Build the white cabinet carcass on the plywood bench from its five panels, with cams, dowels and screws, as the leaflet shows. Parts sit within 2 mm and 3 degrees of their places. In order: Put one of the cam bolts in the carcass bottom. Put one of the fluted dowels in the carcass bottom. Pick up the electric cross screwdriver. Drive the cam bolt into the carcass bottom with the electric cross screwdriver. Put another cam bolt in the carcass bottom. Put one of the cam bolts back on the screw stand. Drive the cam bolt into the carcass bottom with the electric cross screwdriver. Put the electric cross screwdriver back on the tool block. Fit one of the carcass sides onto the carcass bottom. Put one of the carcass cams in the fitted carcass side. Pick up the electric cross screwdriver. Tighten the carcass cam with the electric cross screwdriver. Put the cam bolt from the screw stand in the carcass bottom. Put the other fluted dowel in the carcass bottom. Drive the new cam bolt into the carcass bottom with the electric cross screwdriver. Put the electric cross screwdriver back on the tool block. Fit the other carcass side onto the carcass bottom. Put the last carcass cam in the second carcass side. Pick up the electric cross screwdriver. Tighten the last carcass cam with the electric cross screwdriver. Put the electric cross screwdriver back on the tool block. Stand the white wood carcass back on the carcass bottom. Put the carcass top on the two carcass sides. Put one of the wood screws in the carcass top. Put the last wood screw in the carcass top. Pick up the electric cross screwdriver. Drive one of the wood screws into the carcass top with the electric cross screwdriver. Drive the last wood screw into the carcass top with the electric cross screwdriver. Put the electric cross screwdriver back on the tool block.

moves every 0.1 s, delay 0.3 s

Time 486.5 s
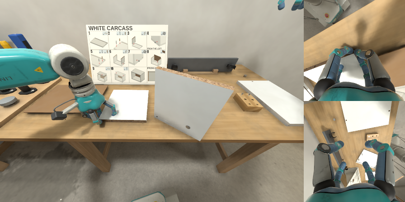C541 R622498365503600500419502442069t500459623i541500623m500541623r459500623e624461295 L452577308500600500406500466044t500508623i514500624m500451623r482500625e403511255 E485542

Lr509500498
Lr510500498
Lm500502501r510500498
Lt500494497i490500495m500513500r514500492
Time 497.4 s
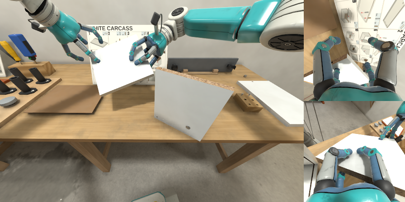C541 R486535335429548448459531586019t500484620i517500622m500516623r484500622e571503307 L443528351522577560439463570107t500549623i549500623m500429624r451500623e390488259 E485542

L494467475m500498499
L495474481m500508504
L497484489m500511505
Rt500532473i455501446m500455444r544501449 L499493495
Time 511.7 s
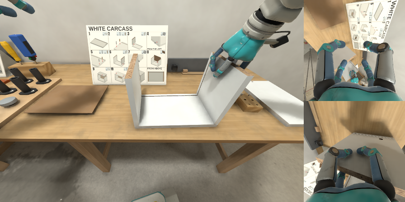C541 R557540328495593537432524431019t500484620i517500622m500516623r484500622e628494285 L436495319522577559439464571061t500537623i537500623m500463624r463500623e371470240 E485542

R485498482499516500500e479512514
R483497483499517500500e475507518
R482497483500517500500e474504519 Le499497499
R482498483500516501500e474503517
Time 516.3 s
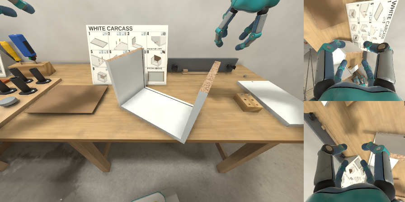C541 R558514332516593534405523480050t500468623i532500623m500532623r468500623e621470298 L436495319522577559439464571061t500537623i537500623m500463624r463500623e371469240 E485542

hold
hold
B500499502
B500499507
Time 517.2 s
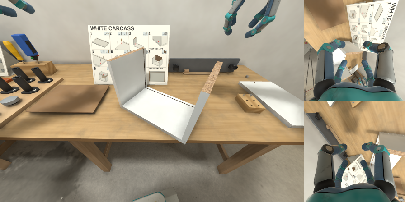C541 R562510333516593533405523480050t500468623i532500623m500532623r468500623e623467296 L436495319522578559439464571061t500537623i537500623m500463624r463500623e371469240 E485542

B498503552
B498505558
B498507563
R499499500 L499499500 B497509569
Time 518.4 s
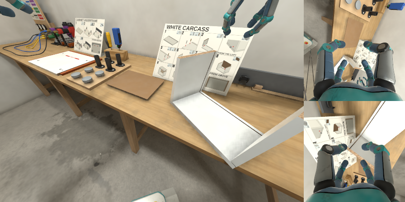C541 R561509334516593534405523480050t500468623i532500623m500532623r468500623e622467297 L435495319522577559439464571061t500537623i537500623m500463624r463500623e370469240 E485542

B498531572
B497534567
B497536568
B497539565
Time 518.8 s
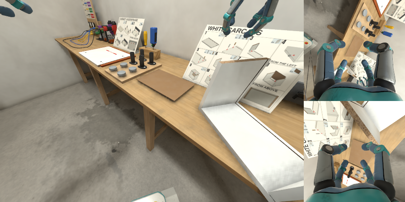C541 R561509334516593534405523480050t500468623i532500623m500532623r468500623e622467297 L435495319522577559439464571061t500537623i537500623m500463624r463500623e370469240 E485542

B497542556
B497544549
R501499499 B496546542
B496549534
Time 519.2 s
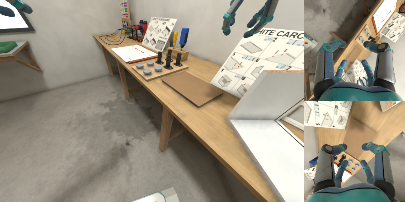C541 R561509334516593534405523480050t500468623i532500623m500532623r468500623e622467297 L435495319522577559439464571061t500537623i537500623m500463624r463500623e370469240 E485542

B496550535
B496552528
R500499500 L499500501 B496554512
B495554508
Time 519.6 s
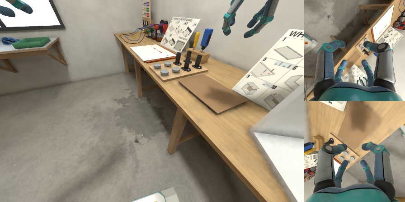C541 R561510334516593533405523480050t500468623i532500623m500532623r468500623e622467297 L435495319523577559439464571061t500537623i537500623m500463624r463500623e370469239 E485542

B495555506
B491555505
B484555505
B475553518
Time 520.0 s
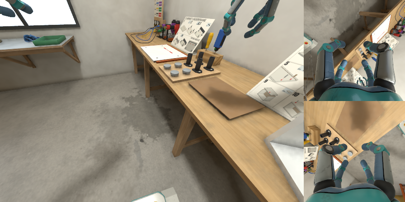C542 R561510333516593533405523480050t500468623i532500623m500532623r468500623e622467296 L435495319523578559439464571061t500537623i537500623m500463624r463500623e370469239 E485542

B467551523
B459550524
B452549524
B445548524
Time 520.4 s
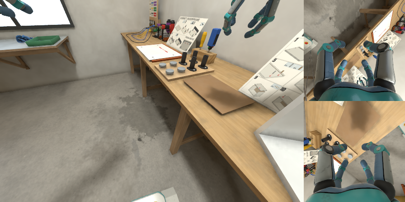C542 R561510333516593533405523480050t500468623i532500623m500532623r468500623e622467296 L435495319522578559439464571061t500537623i537500623m500463624r463500623e370469239 E485542

B439547524
B434546524
B430545524
B427544524
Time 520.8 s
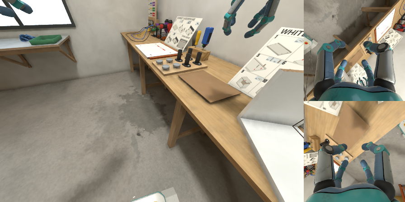C542 R561510333516593533405523480050t500468623i532500623m500532623r468500623e623467296 L435495319522578559439464571061t500537623i537500623m500463624r463500623e370469239 E485542

B425542524
B426541524
B428540524
B430539524
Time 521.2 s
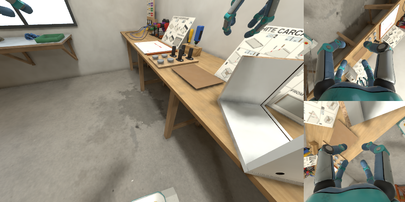C541 R561510333516593533405523480050t500468623i532500623m500532623r468500623e622467296 L435495319522578559439464571061t500537623i537500623m500463624r463500623e370469239 E485542

B434538524
B438537524
B444536524
B451535524
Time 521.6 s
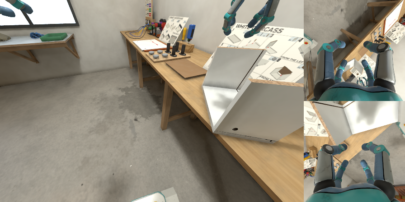C541 R561509333516593534405523480050t500468623i532500623m500532623r468500623e622467297 L435495319522577559439464571061t500537623i537500623m500463624r463500623e370469240 E485542

B459535524
L500499501 B468534524
B477534524
B486534524
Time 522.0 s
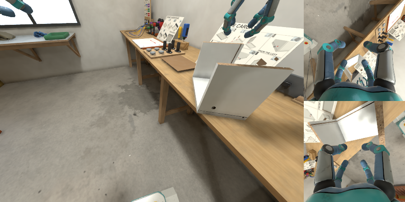C541 R561509333516593534405523480050t500468623i532500623m500532623r468500623e622467297 L435495319522577559439463571061t500537623i537500623m500463624r463500623e370469240 E485542

hold
hold
hold
L502498499
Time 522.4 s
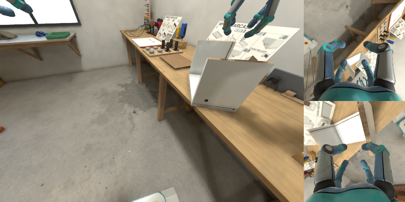C541 R561509333516593534405523480050t500468623i532500623m500532623r468500623e622467297 L435495319522577559439463571061t500537623i537500623m500463624r463500623e370469240 E485542

hold
R501498498
L500500500
hold
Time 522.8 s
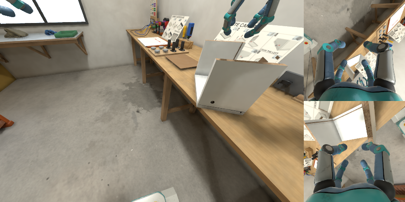C541 R561510333516593533405523480050t500468623i532500623m500532623r468500623e622467296 L435495319522577559439464571061t500537623i537500623m500463624r463500623e370469239 E485542

hold
L500498499
L500499499 B500500497
B500500489
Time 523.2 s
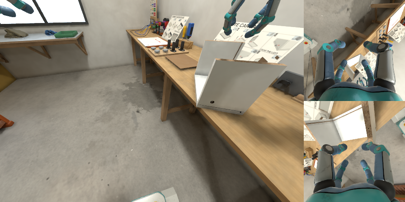C541 R561510333516593534405523480050t500468623i532500623m500532623r468500623e623467296 L435495319522577559439464571061t500537623i537500623m500463624r463500623e370469240 E485542

B499500480
R501498498 B498499467
L502497498 B499498454
R502499499 B499497445
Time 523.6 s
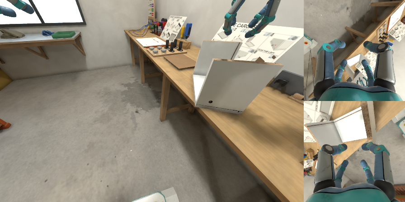C541 R561510333516593533405523480050t500468623i532500623m500532623r468500623e623467296 L435495319522577559439464571061t500537623i537500623m500463624r463500623e370469239 E485542

R501500501 B500496434
B500494429
B500492427
L500499500 B501489425
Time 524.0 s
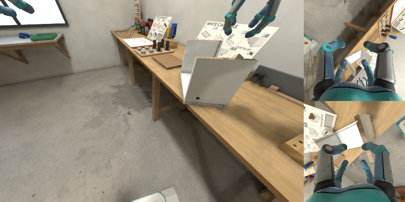C541 R562509333516593534405523480050t500468623i532500623m500532623r468500623e623467296 L436495319522577559439464571061t500537623i537500623m500463624r463500623e371469240 E485542

R501499500 B501487425
L501499501 B501484430
B501482434
B502480438
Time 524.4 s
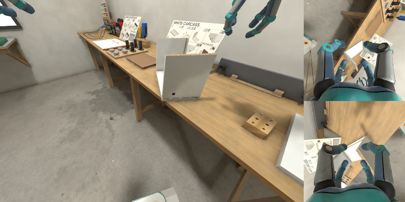C541 R562509333516593534405523480050t500468623i532500623m500532623r468500623e623467296 L436495319522577559439464571061t500537623i537500623m500463624r463500623e371469241 E485542

B503477447
B503476457
L500499499 B503474473
R498498499 L498499497 B502473484
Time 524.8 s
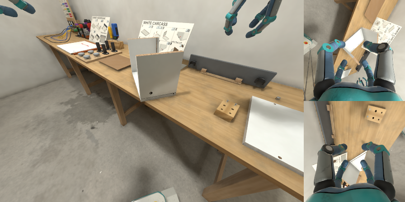C541 R562509333516593534405523480050t500468623i532500623m500532623r468500623e623467296 L436495319522577559439464571061t500537623i537500623m500463624r463500623e371469241 E485542

B502472494
hold
hold
hold
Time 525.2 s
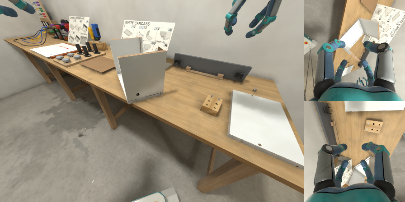C541 R562509333516593534405523480050t500468623i532500623m500532623r468500623e623467296 L436495319522578559439464571061t500537623i537500623m500463624r463500623e371469240 E485542

R507503501500503502500t500503500i497500500m500497500r503500500 B500500500
R516508505499507504500t500511500i489500500m500489500r511500500
R528514508499513506500t500507500i494500500m500493500r507500500
R536519511498517507500t500511496i483500494m500482494r517500494
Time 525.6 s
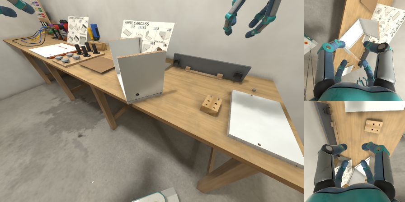C541 R562509333516593534405523480050t500468623i532500623m500532623r468500623e623467296 L436495319522577559439464571061t500537623i537500623m500463624r463500623e370469240 E485542

R540522513498520508500t500502500i497500500m500497500r502500500
R542523514498521508500t500508497i487500495m500487495r512500495
R543524514497521508500t500521489i473500483m500473482r527500483
R543524514497521508500t500501500i497500500m500497500r502500500
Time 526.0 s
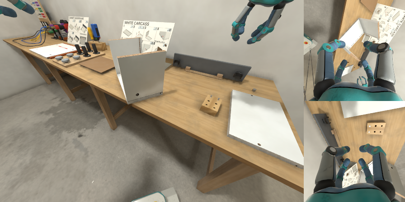C541 R572516337514595529401515497032t500478622i523500622m500523622r477500622e630467289 L436495319522577559439464571061t500537623i537500623m500463624r463500623e370469240 E485542

R542523513497521507500t500509496i487500493m500486493r513500494
R542523513497521506500t500488507i514500508m500514508r486500508
R543523514497521506500t500491505
R543524514496521506500i513500506
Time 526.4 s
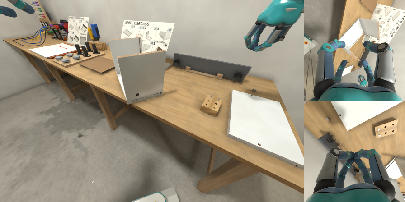C541 R590527343510597520404504529002t500491617i507500615m500507615r493500615e636467281 L436495319522577559439464571061t500537623i537500623m500463624r463500623e370469240 E485542

R542524513496521505500
R541524513496521504500
R542523514496521504500
R542524513495521504500
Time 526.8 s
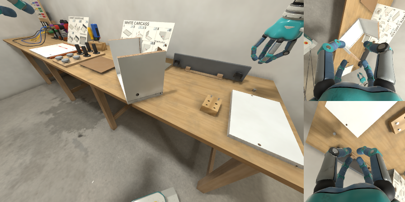C541 R609538350506599512418498558024t500481623i518500623m500518623r482500622e637471280 L436495319522577559439464571061t500537623i537500623m500463624r463500623e370469240 E485542

R535527511496518503500
R527529508497514501500
R516524504499508500500
R507518501500503500500
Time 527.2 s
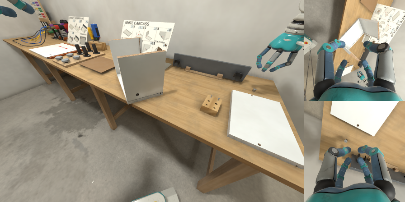C541 R627549356501600503441498580027t500479623i520500623m500520623r479500623e634479284 L436495319522577559439464571061t500537623i537500623m500463624r463500623e370469240 E485542

R503509500
R501502500
hold
hold
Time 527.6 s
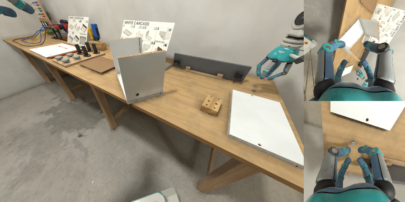C541 R634560359500600500452500588027t500479623i521500623m500520623r479500623e628487289 L436495319522577559439464571061t500537623i537500623m500463624r463500623e371469240 E485542

R501502499500509500500
R501506498500519500500
R500511498500527500500e497504502
R501513499500533500500e494505503
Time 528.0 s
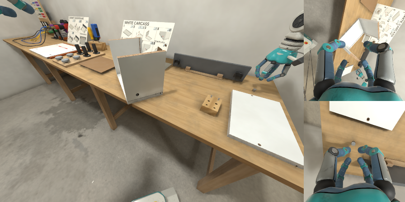C541 R634561359500600500452500588027t500479623i521500623m500520623r479500623e627488289 L436495319522577559439464571061t500537623i537500623m500463624r463500623e371469240 E485542

R501513499500536500500e494507503
R500513498500536500500
R500511499501530500500
R501508499501522500500
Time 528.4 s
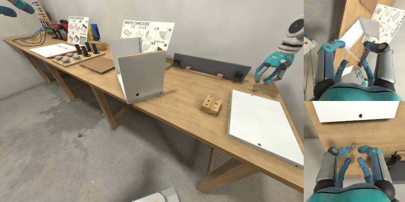C541 R635566359500600500488500599027t500479623i521500623m500520623r479500623e625490290 L436495319522577559439464571061t500537623i537500623m500463624r463500623e370469240 E485542

R500504499500512500500
R500500499500504500500
hold
hold
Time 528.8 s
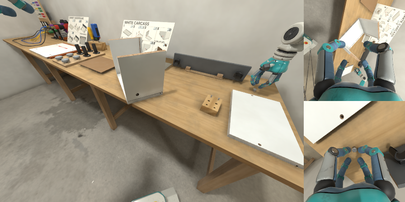C541 R635571358500600500533500594027t500479623i521500623m500520623r479500623e624493291 L436495319522577559439464571061t500537623i537500623m500463624r463500623e371469240 E485542

R501498499
hold
R501498499
hold
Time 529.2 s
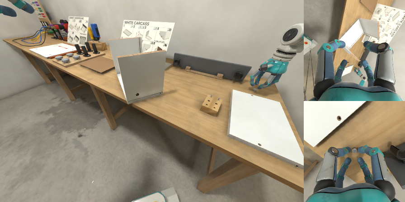C541 R634571358500600500536500593027t500479623i521500623m500520623r479500623e623493291 L436495319522577559439464571061t500537623i537500623m500463624r463500623e371469240 E485542

R501498499
hold
hold
hold
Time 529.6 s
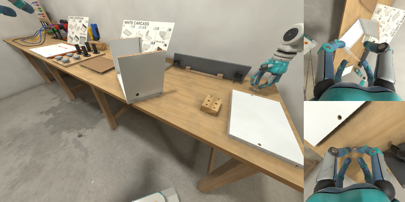C541 R635571358500600500536500593027t500479623i521500623m500520623r479500623e624493291 L436495319522577559439464571061t500537623i537500623m500463624r463500623e371469240 E485542

R500499500500510500500
R500499500500521500500
R500499499500530501500
R500499499500536501500
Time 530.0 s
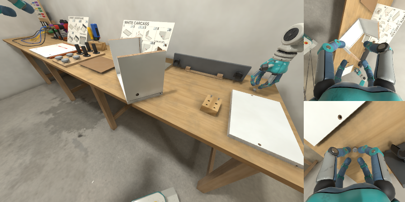C541 R635571358500600500536500593027t500479623i521500623m500520623r479500623e624493291 L436495319522577559439464571061t500537623i537500623m500463624r463500623e371469240 E485542

R500500499500539500500
R499500499501540500500
R499500499501540500500
R500499500500540500500
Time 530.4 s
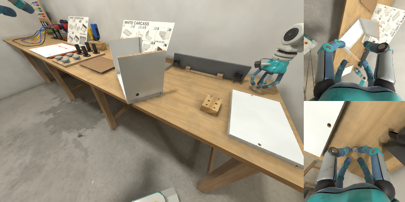C541 R635571358500600500571501570027t500479623i521500623m500520623r479500623e623493291 L436495319522577559439464571061t500537623i537500623m500463624r463500623e371469240 E485542

R500499500500540500500e498498502
R500499500500540500500
R500499499501540500500
R500500498501539500500
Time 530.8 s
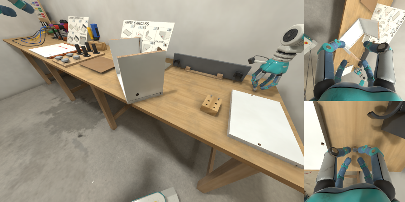C541 R635572358500600500598500518027t500479623i521500623m500520623r479500623e623494291 L436495319522577559439464571061t500537623i537500623m500463624r463500623e370469240 E485542

R500499498500540501500
R499499499500539501500
R499499500500533500500
R500499500500525500500
